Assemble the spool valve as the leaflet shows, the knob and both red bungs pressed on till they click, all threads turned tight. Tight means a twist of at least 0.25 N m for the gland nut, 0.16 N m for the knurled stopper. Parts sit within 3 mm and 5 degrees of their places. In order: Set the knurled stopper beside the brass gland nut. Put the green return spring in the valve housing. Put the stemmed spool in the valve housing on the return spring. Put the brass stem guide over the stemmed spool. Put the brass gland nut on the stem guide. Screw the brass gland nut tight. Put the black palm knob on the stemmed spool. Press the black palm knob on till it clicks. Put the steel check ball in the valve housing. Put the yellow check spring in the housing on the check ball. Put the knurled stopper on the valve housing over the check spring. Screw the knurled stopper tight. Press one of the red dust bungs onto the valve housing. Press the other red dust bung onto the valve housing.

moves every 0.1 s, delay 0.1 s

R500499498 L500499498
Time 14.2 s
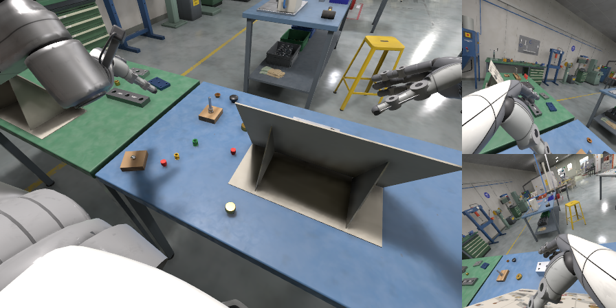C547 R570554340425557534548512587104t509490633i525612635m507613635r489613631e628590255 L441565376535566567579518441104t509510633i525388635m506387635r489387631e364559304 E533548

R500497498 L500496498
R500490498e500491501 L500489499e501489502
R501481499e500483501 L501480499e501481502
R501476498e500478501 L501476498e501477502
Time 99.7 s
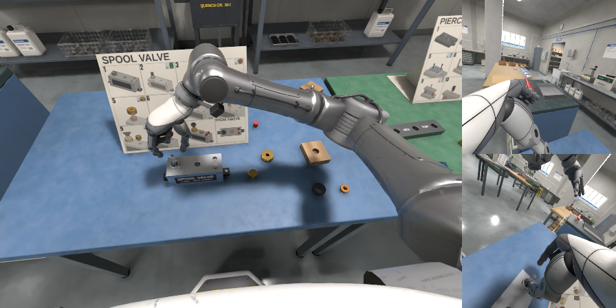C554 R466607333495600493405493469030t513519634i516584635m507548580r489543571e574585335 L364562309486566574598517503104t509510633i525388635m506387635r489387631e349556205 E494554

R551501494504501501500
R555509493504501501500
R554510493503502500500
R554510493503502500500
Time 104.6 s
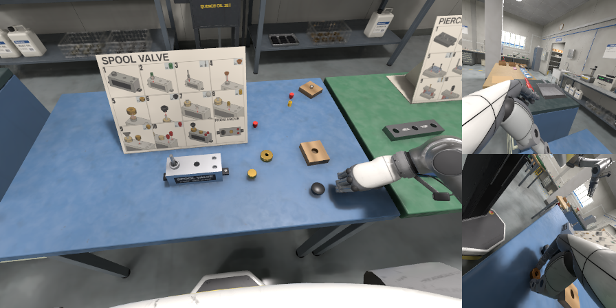C554 R584641323490596527402496479011t515531634i517568635m507548574r489543566e637606236 L364562310486566574598518503104t509510633i525388635m506387635r489387631e348556205 E494554

Rt501508498i501493498m500500497r500501497e526460502
Rt500509498i501491498m500500497r500501497e528452505
Rt501510497i502490497m500500497e525450508
Rt501512497i502489497m500500497r500501498e522447511
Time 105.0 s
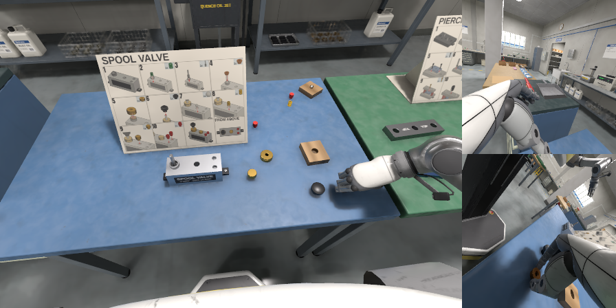C554 R584641323490596527402496480011t515531634i516568635m507548571r489544563e648587239 L364562310486566574598518503104t509510633i525388635m506387635r489387631e348556205 E494554

Rt501513496i502487496m500501498r500501498e518447515
Rt501514496m500501498e513450518
Rt501513497r500501499e510450519
Rt501513497e506453521
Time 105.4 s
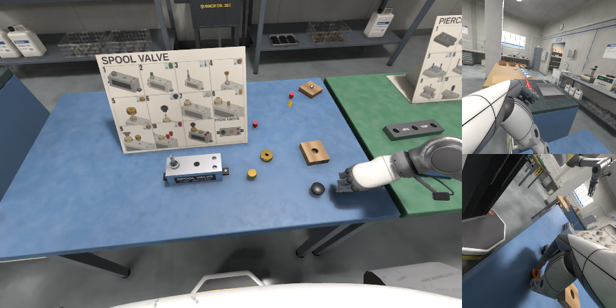C554 R584641323490596527402496479011t515531634i517568635m507549568r489546561e654565247 L364562310486566574598518503104t509510633i525388635m506387635r489387631e348556205 E494554

Rt501513497e503457521
Rt501513497e500462521
Rt501513497e498470519
R501500499t501513496e497475517
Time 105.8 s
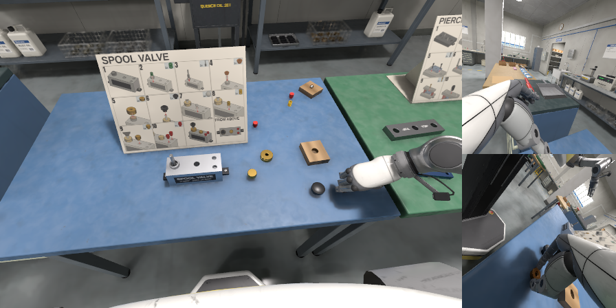C554 R584641323490596527402496480011t515531634i516568635m507549568r489546561e655548255 L364562310486566574598518503104t509510633i525388635m506387635r489387631e348556205 E494554

Rt500513496e497479514
Rt500513497e497484512
Rt500512497i502488496e497486511
Rt500513497i502487496e497486511
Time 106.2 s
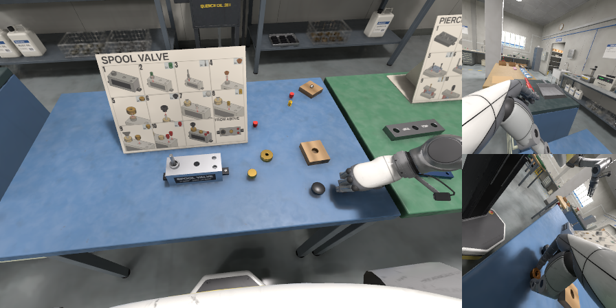C554 R584641322490596527402496480011t515531634i517568635m507549568r489546561e653539261 L364562310486566574598518503104t509510633i525388635m506387635r489387631e348556205 E494554

Rt500511498i502489497e497489510
Rt500510498i502490498e497492509
Rt500508498i501491498e498494506
Rt500509498i501489497e498492507
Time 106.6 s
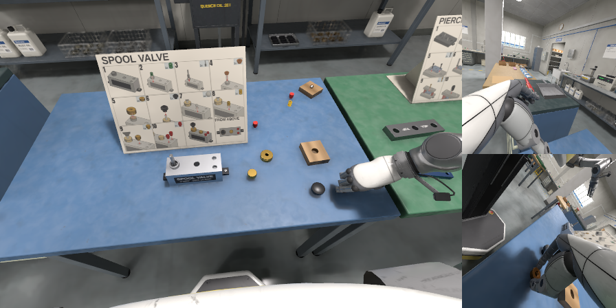C554 R584641322490596527402496480011t515531634i517568636m507549568r489546561e652535265 L364562310486566574598518503104t509510633i525388635m506387635r489387631e348556205 E494554

Rt500508498i501490497
Rt499507498i501492497e498494506
Rt499506498i501494498m499500502r500500501e497492508
Rt499507498i501492498
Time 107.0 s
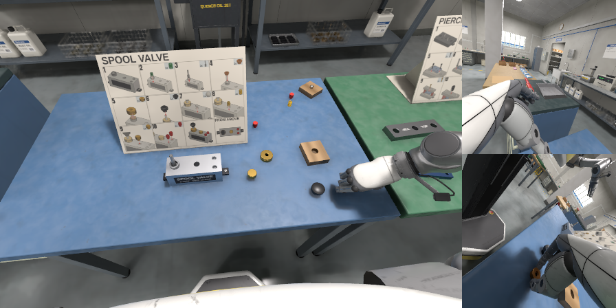C554 R584641322490596528402496480011t515531634i516568635m507549568r489546561e651532268 L364562310486566574598518503104t509510633i525388635m506387635r489387631e348556205 E494554

Rt499506499i501494499m500499502r500500502e498495506
R500498499t499506499m500499502
R498486500t499506499r500499501
R492473500t500506499
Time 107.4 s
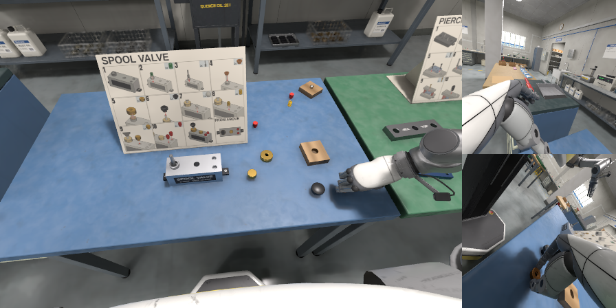C554 R584639322490596527402496480011t515530634i517568636m507547570r489546563e650529268 L364562310486566574598518503104t509510633i525388635m506387635r489387631e348556205 E494554

R477471501500499500500t500506499i501493498
R464477502501498500500t500507499e497498510
R469487502t500506498
R482494501500499501500t500508498i501493498
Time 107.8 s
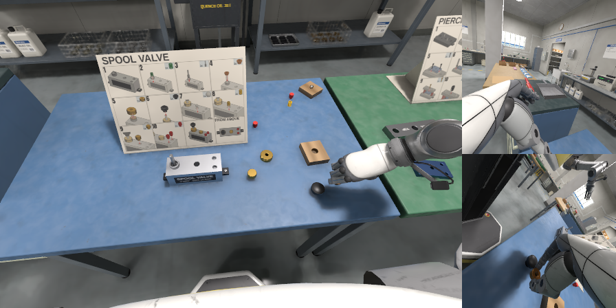C554 R572629324490596528403496478011t515530635i517568635m507547571r489545563e650527270 L364563310486566574598518503104t509510633i525388635m506387635r489387631e348556205 E494554

R490497500500499501500t500510498i501491498m500501499r500501499
R491497500t500507499i501494499
R489498500t499506499m500501500r499500500
R488498500t500506499i501493498m500500501r500499501e495497513
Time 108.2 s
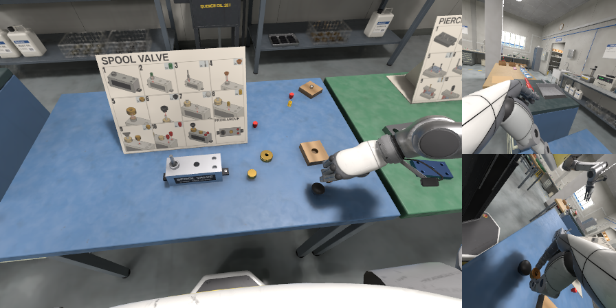C554 R567628324489596527403496477011t515531635i517568636m507548570r489546562e649529272 L364562310486566574598518503104t509510633i525388635m506387635r489387631e348556205 E494554

R490497500500499500500t499506499e493490515
R488497501500499501500t499506499e489485521
R487498499500499501500t499507498m500500501e485478527
R487497499500499500500t499507498e477468535
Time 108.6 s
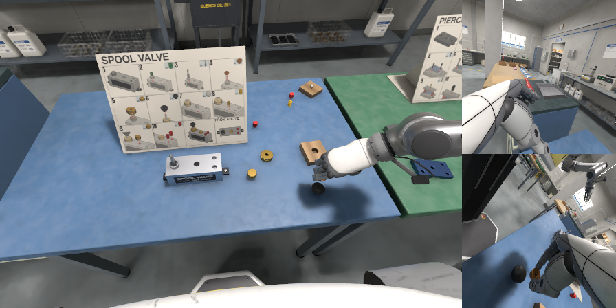C554 R562627324488595527403495476011t515530635i517568635m507548571r489545563e644522281 L364562310486566574598518503104t509510633i525388635m506387635r489387631e348556205 E494554

R486495500500499499500t500507498e467460542
R483494503500498499500t500508498i501493498e468468538
R480493503499498500500t500510498i501491498m500500499r500501499e472479531
R478494501499498501500t500508498i501493498m500500498e472483529
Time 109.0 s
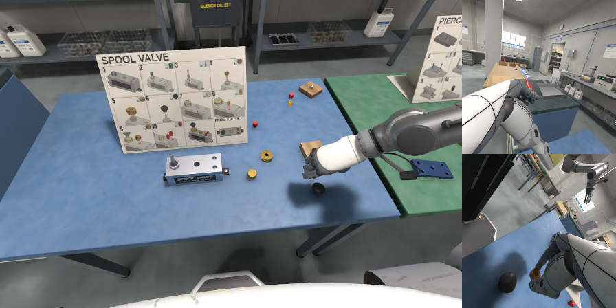C554 R554625325488596526404495473011t515530634i517568636m507548571r489545563e632508297 L364562310486566574598518503104t509510633i525388635m506387635r489387631e348556205 E494554

R478495500500499500500t500507498m500500499
R479496499501500499500t500508498i501491497
R480496500501499499500t500510498i501490497m500500499r500500499
R481495500t500511497i501490497e478493517
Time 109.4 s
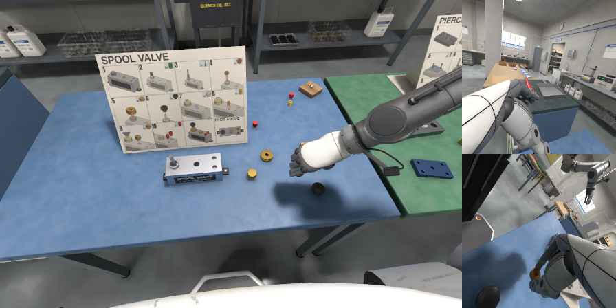C554 R545623326488595527404496472011t515530634i517567635m507548570r489546562e617500309 L364562310486566574598518503104t509510633i525388635m506387635r489387631e348556205 E494554

R480495500500499500500t500509498i501493498m500501498r500501499e479495516
R469493502500498500500t500507499i501495499m500501500
R457490504500497500500t500506499m500500501r500500501
R451489504500497501500t500507498i500493498m500499502r500499502
